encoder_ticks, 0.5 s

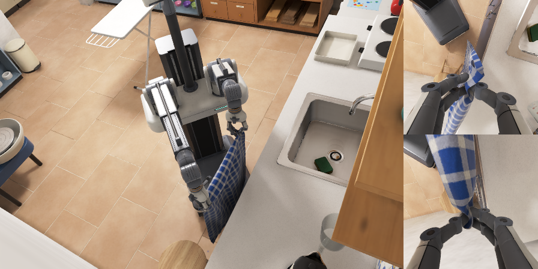R joints -2 102 231 -1 -96 -33, 712 -146 1090, 10 -1 -99, 82 57 8, 0, tips 0 -12 146, 12 5 147, -12 7 148. L joints -7 118 9 0 -112 -115, 451 119 1154, 9 -2 -100, 53 85 3, 0, tips 0 3 144, 12 -10 145, -12 -8 146. Torso joints 689. Camera 1329 -107 2336, -62 4 -78, 28 94 -17
2021,3209,231,2038,955,1678,0,0,-12,146,12,5,147,-12,7,148,1968,3387,9,2053,771,737,0,0,3,144,12,-10,145,-12,-8,146,689

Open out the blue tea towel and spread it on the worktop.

1993,3148,227,2047,948,1707,0,0,19,127,12,-21,132,-12,-19,133,2011,3286,6,2047,746,749,0,0,-23,126,12,10,135,-12,14,134,689
